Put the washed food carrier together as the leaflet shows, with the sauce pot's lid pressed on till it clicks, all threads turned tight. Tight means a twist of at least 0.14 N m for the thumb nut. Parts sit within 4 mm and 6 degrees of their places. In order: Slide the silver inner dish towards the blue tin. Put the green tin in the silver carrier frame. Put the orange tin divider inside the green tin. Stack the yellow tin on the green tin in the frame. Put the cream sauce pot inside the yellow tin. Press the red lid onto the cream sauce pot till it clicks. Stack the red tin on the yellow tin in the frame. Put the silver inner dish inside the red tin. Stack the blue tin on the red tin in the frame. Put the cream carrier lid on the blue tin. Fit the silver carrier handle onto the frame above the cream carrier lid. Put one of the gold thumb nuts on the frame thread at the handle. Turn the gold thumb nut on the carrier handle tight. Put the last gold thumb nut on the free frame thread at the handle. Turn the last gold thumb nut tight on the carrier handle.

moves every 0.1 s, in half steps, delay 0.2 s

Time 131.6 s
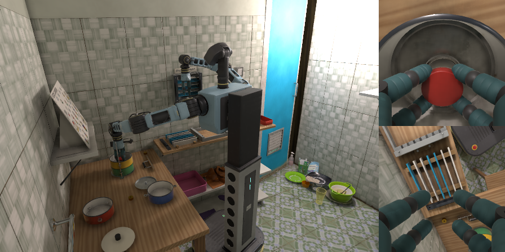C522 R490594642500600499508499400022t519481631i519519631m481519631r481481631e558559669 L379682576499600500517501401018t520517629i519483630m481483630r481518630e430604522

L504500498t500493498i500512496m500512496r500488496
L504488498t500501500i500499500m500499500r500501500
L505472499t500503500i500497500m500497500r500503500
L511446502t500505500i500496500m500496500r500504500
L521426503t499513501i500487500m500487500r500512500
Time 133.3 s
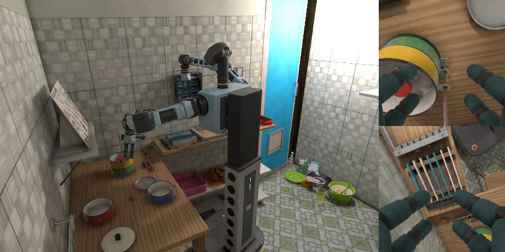C522 R489594642500600499508499400022t519481631i519519631m481519631r481481631e558559669 L398666554480598497516501401050t518533631i519467631m481467631r481533631e446589490

L492520385496500514500
L490520384496500514500
L490520384497500512500
L489518386497500512500
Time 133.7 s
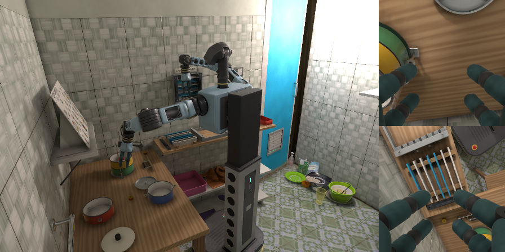C522 R489593642500600499508499400022t519481631i519519631m481519631r481481631e558559669 L396669538474596497515500401050t518533631i519467631m481467631r481533631e453585484

L489518386496500514500
L491518387496500514500e543482479
L492520385496500514500e539488482
L490520384496502514500e535490484
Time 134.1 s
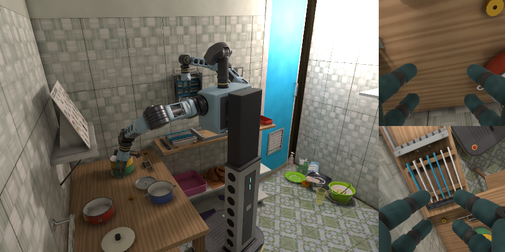C522 R489594642500600499508499400022t519481631i519519631m481519631r481481631e558559669 L393673520467594495515500401050t518533631i519467631m481467631r481533631e461581479

L490518384496502514500e528490489
L489518386499500513500e525496489
L491518387499500513500e519496492
L490518389499500513500
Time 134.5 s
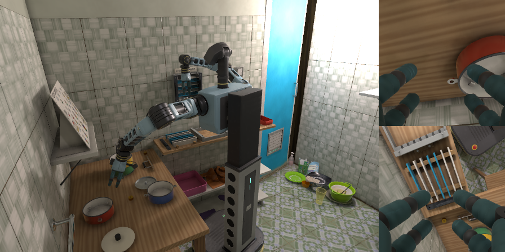C522 R489594642500600499508499400022t519481631i519519631m481519631r481481631e558559669 L391676500459591494514500401050t518533631i519467631m481467631r481533631e468578476

L493516400497500512500
L493512414496500511500
L496508444
hold
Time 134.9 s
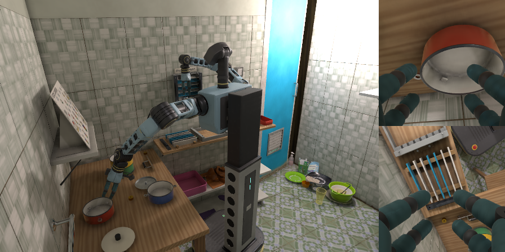C522 R489594642500600499508499400022t519481631i519519631m481519631r481481631e558559670 L388680482453588494514501401050t518533631i519467631m481467631r481533631e469578475

hold
hold
hold
L494512499
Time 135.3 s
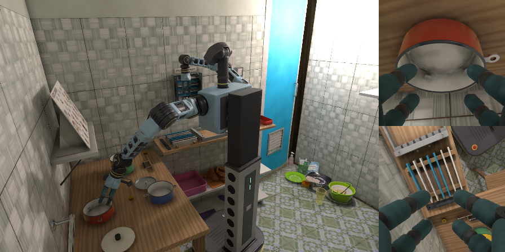C522 R489594642500600499508499400022t519481631i519519631m481519631r481481631e558559670 L388680477451587493514500401050t518533631i519467631m481467631r481533631e469578475

L484526500502500501500
L473542498
L469552498
L469550498
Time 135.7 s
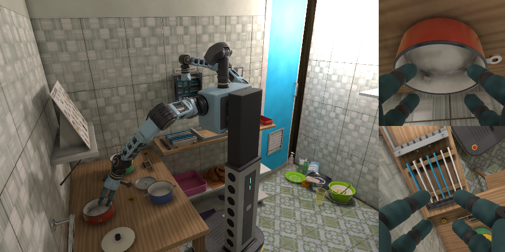C522 R490594642500600499508499400022t519481631i519519631m481519631r481481631e558559670 L386684477451587493514500401050t518533631i519467631m481467631r481533631e465580476

L474544496
L482532499
L488524497
hold
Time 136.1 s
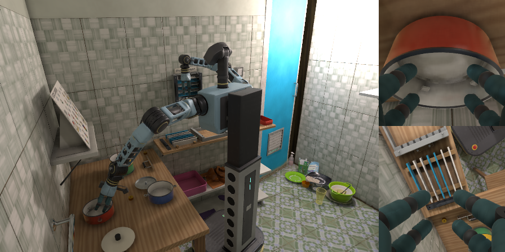C522 R489594642500600499508499400022t519481631i519519631m481519631r481481631e558559670 L381691477451587494514501401050t518533631i519467631m481467631r481533631e459584479

L498506499
hold
hold
hold
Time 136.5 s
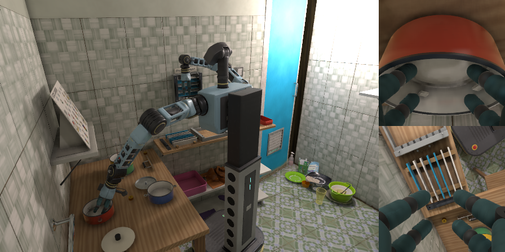C522 R489594642500600499508499400022t519481631i519519631m481519631r481481631e558559670 L379694476451587493514500401050t518533631i519467631m481467631r481533631e456587482

L508498502e509506493
L515498502
L530500504501498498500
L543500507502500492500
L558500509502500485500
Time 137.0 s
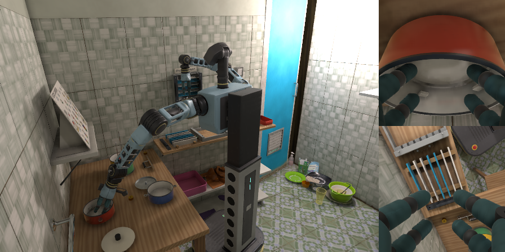C522 R489594642500600499508499400022t519481631i519519631m481519631r481481631e558559669 L380694477451587493514500401050t518533631i519467631m481467631r481533631e457587481

L568500511503500479500
L574502512503500476500
L577502511504500474500
L578502514505500473500
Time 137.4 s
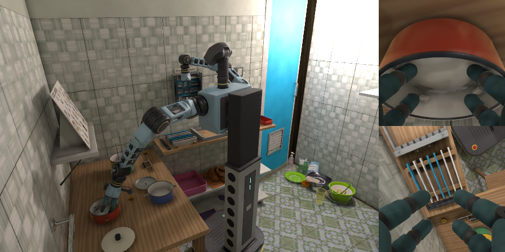C522 R489594642500600499508499400022t519481631i519519631m481519631r481481631e558559669 L391694478460591494515500401050t518533631i519467631m481467631r481533631e460583479

L576502513505500473500
L569502513504500474500e520492491
L559502510503500479500
L540500508
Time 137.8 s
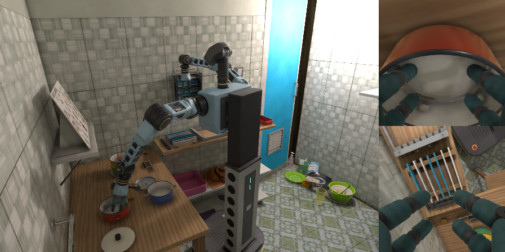C522 R489594642500600499508499400022t519481631i519519631m481519631r481481631e558559669 L403695480473596496514500401050t518533631i519467631m481467631r481533631e463580478

hold
hold
hold
hold
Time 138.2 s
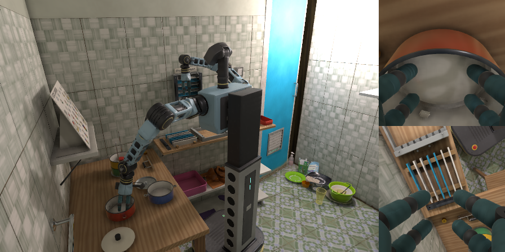C522 R489594642500600499508499400022t519481631i519519631m481519631r481481631e558559669 L407695480479598497515500401050t518533631i519467631m481467631r481533631e465579477

L497500498500496493500t500506500i500494500m500494500r500505500
L490500497502494485500t500511500i500489500m500489500r500511500
L481500496504488477500r500510500
L477500496508486472500
R503500499 L476500497507480474500
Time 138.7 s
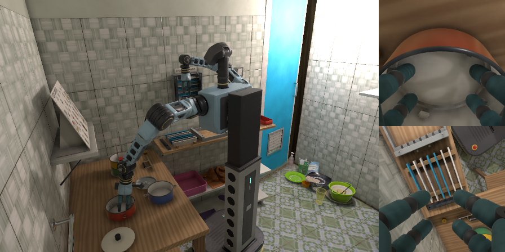C522 R490594642500600499508499400022t519481631i519519631m481519631r481481631e558559669 L407695480484599497517500401063t518540631i519461632m481461632r481539631e463582478

L480500498506476478500
L488498500504468486500
L496498500502464492500
L500498500501466498500
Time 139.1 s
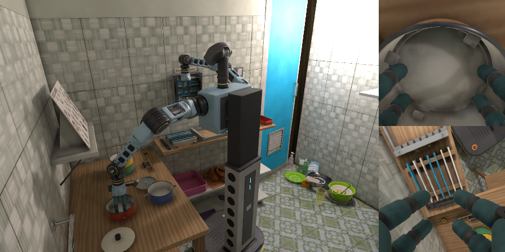C522 R489594642500600500508500400022t519481631i519519631m481519631r481481631e558559669 L403696480498600499528500404071t518544631i519457632m481456632r481543631e458586480

L503498499500470500500
L503498499
L503498499500490500500
hold
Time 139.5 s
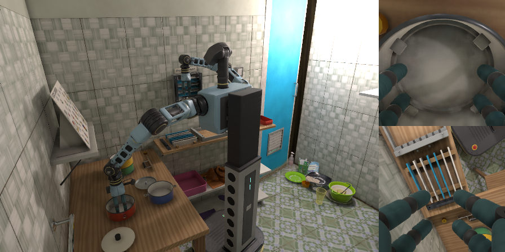C522 R489594642500600499508499400022t519481631i519519631m481519631r481481631e558559669 L403696480500600500545500410071t518544631i519456631m481456631r481544631e457586481

hold
hold
Lt500514501i500489500m500490500r500509501
Lt500512501r500510500
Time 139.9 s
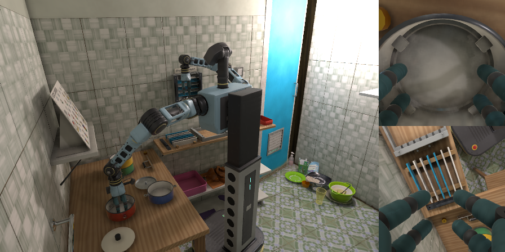C522 R489594642500600499508499400022t519481631i519519631m481519631r481481631e558559669 L403696480500600500547500412071t518544631i519456631m481456631r481544631e457586481

Lt500512501i500490500m500490500r500510500
Lt500512498i500493499m500492499r500509499
Lt500513497r500508499
Lt501515496i500495499m500493499r500507499
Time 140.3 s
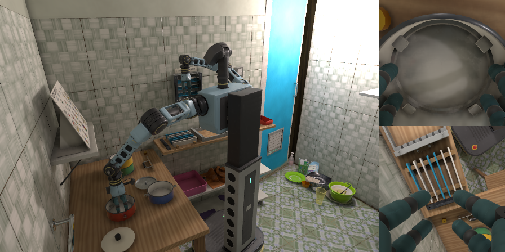C522 R489594642500600499508499400022t519481631i519519631m481519631r481481631e558559669 L403696480500600500547500412095t518557633i519446632m481447632r481554632e457586481

Lt501517494i500491498m500489497r500507499
Lt502521492i500487497m500485496r500507499
Lt502526487i500483495m500481494r500507498
Lt503530483i500481494r500509497
Lt503530483r500511496
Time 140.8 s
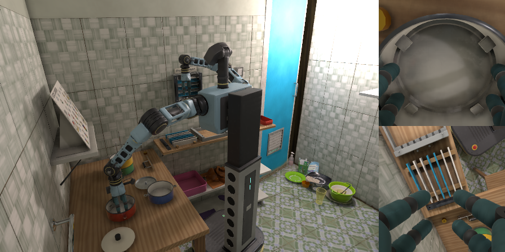C522 R489594642500600499508499400022t519481631i519519631m481519631r481481631e558559669 L403695480500600500547500412095t518560634i519449632m481450633r481559632e457586481

hold
hold
L502478501
L502456501
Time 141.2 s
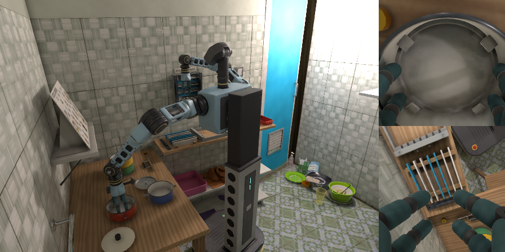C522 R489594642500600499508499400022t519481631i519519631m481519631r481481631e558559669 L403695480500600501547501412095t519561633i519450633m481452633r481561631e457586480

L503436499
L504432500
L504448500
L503468499
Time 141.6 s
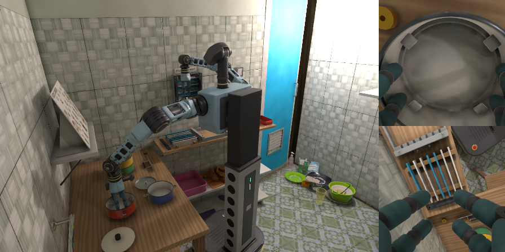C522 R489594642500600499508499400022t519481631i519519631m481519631r481481631e558559669 L403688480500600500547500412096t520564632i519451633m481452633r481562631e461582479

hold
hold
hold
hold
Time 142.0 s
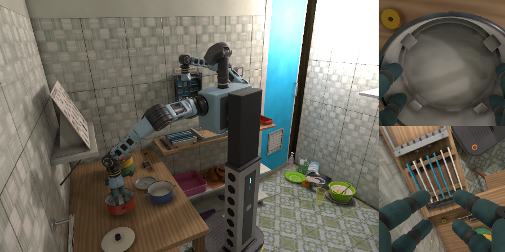C522 R489594642500600499508499400022t519481631i519519631m481519631r481481631e558559669 L403684480500600500547500412096t520564632i519451633m481452633r481562631e463581478

L507480523500502500500
L511462548
L514438578502506501500
L517422599502508501500
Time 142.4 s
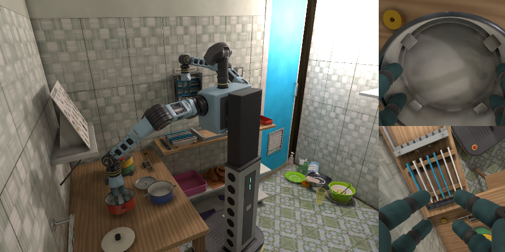C522 R489594642500600500508500400022t519481631i519519631m481519631r481481631e558559670 L403682482500600500546500411096t520564632i519451633m481452633r481562630e463580478

L519412612502508501500
L520408617502510501500
L521406620502510501500
L521406620502510501500e510488499
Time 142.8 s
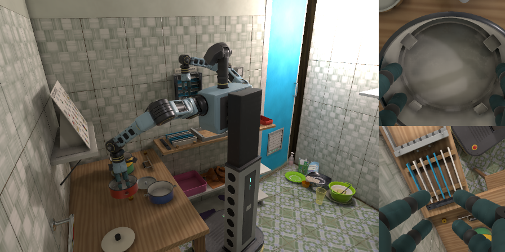C522 R489594642500600499508499400022t519481631i519519631m481519631r481481631e558559669 L406669499500600500543500410096t520564632i519451633m481452633r481562630e467573477

L521406620502508501500
L521406620502508501500
L519406619502508501500
L521406620504510500500
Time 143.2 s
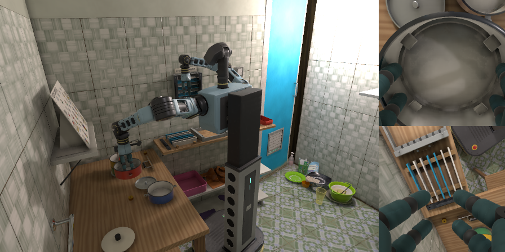C522 R489594642500600500508499400022t519481631i519519631m481519631r481481631e558559669 L409655518499600500538501408096t520564632i519451633m481452633r481562630e468571477

L521406620504510500500
L521408620504510500500
L520410622503510499500
L517416627502510501500
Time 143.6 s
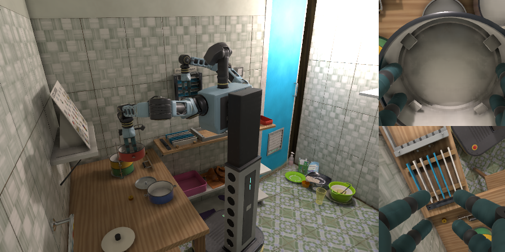C522 R489594642500600500508500400022t519481631i519519631m481519631r481481631e558559669 L412640537499600502534502406096t520564632i519451633m481452633r481562630e463573479

L507438632502510501500
L494464639504510500500
L469490638504510500500
L444506625504508500500
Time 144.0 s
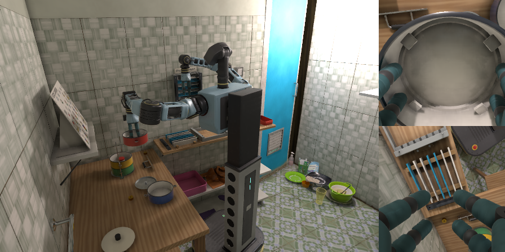C522 R489594642500600500508500400022t519481631i519519631m481519631r481481631e558559669 L413629557498600502528502404096t520564632i519451633m481452633r481562630e448581488

L410504595503508502500
L386494562502510501500
L369484536503510502500e455540599
L368488518502510501500
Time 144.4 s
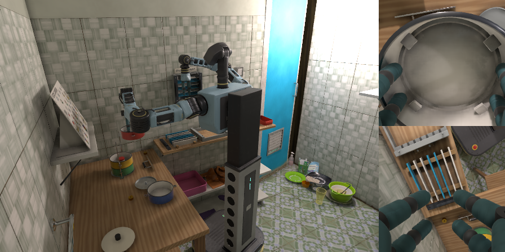C522 R489594642500600500508500400022t519481631i519519631m481519631r481481631e558559669 L403630573499600503524504403096t520564632i519451633m481452633r481562630e437593502

L390510508501508503500
L418536504
L452550502
L478550498
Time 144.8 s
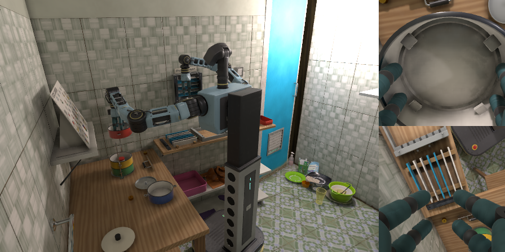C522 R489594642500600500508500400022t519481631i519519631m481519631r481481631e558559669 L383630577500600504519504402096t520564632i519451633m481452633r481562630e430598517

L492534498
hold
hold
hold
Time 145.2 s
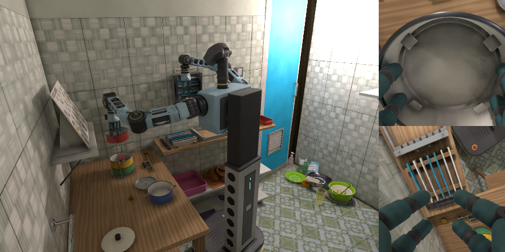C522 R489594642500600500508500400022t519481631i519519631m481519631r481481631e558559669 L378637577499600504518504402096t520564632i519451633m481452633r481562630e430600520

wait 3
L505496499
hold
L505496499
hold
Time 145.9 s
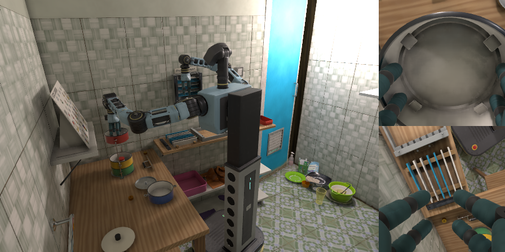C522 R489594642500600499508499400022t519481631i519519631m481519631r481481631e558559669 L378638577498600504518504402096t520564632i519451633m481452633r481562630e430600520

hold
L504498498
L504500498
L503504499
L503506499
L503508499
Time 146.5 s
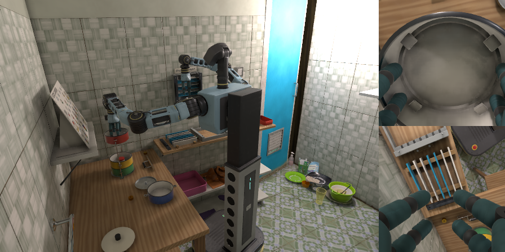C522 R489594642500600499508499400022t519481631i519519631m481519631r481481631e558559669 L378638577498600504518505402096t520564632i519451633m481452633r481562630e430600520

L503510499
L504510498
L504510498
L504510500
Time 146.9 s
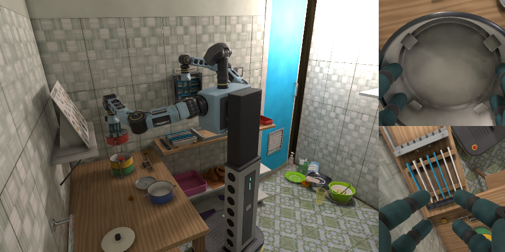C522 R489594642500600499508499400022t519481631i519519631m481519631r481481631e558559669 L378640577499600504518504402096t520564632i519451633m481452633r481562630e430601519

L504510500
L504510500
L503508499
hold
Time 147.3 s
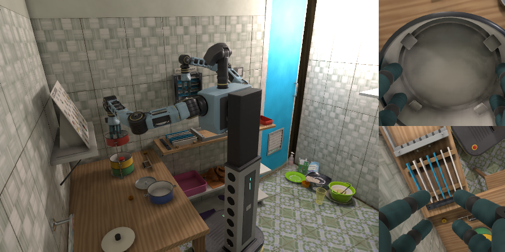C522 R489594642500600499508499400022t519481631i519519631m481519631r481481631e558559669 L378642577498600504518505402096t520564632i519451633m481452633r481562630e430601519

hold
L504498500
L504498500
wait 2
L504512500502502501500
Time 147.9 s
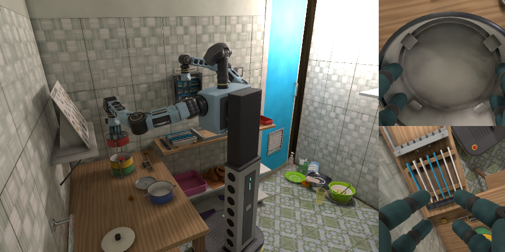C522 R489594642500600499508499400022t519481631i519519631m481519631r481481631e558559669 L378643577498600504518504402096t520564632i519451633m481452633r481562630e430602519

L506530501
L507552500
L505568499
L505578499
L503582499
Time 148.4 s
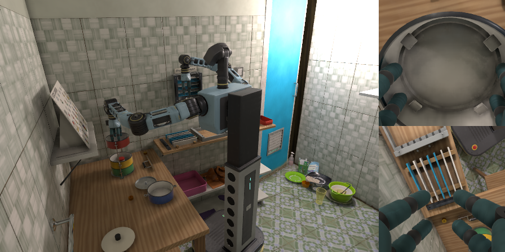C522 R489594642500600499508499400022t519481631i519519631m481519631r481481631e558559669 L378649577498600505518505402096t520564632i519451633m481452633r481562630e431603518

L504578500
L503570499
L504552498
L504534498
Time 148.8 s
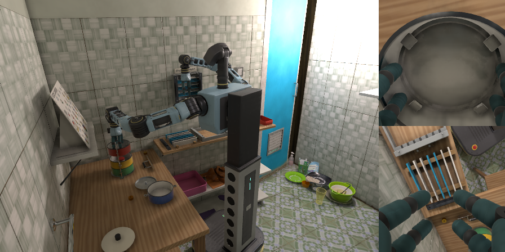C522 R489594642500600499508499400022t519481631i519519631m481519631r481481631e558559669 L378660577498600505518505402096t520564632i519451633m481452633r481562630e431606518

L504520500
L504510500
L504504500
hold
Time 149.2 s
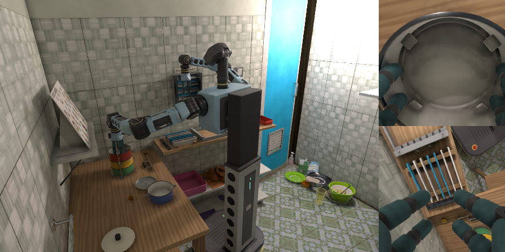C522 R489594642500600499508499400022t519481631i519519631m481519631r481481631e558559669 L378668577498600505518505402096t520564632i519451633m481452633r481562630e432608518

hold
L503498499t499497499i500501499m500501499r500492501
Lt499490499i500507499m500507499r500486501
L503496499i500508499
Lt500489499i500509499m500509499r500488500
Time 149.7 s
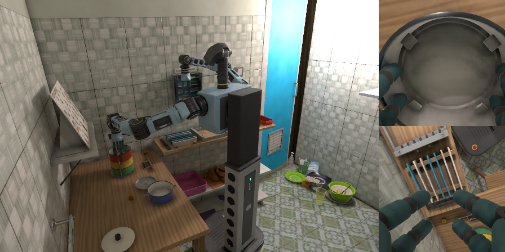C522 R489594642500600499508499400022t519481631i519519631m481519631r481481631e558559669 L378669577498600505518505402096t519563632i519451632m481452632r481560631e432609518

L504484498t500489499i500510499m500510499r500489499
L507468497t500489500i500511500m500511500r500489500
L512444496t500487500i500512500m500512500r500488500
L522428495t500487500i500512500m500512500r500488500
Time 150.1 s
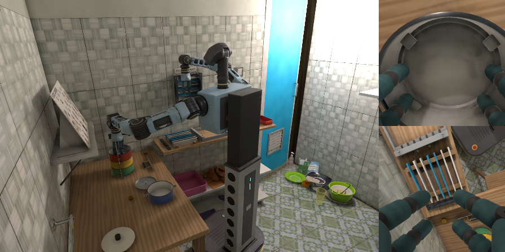C522 R489594642500600499508499400022t519481631i519519631m481519631r481481631e558559669 L378668577498600505518505402070t519548631i519462631m481463631r481545631e432608518

L551422500498496499500t500488500i500512500m500512500r500488500
L584428508498492499500t500488500i500505500m500506500r500488500
L611442506497490498500t500488500i500505500m500505500r500488500
L623462497497490498500i500501500m500501500r500496500
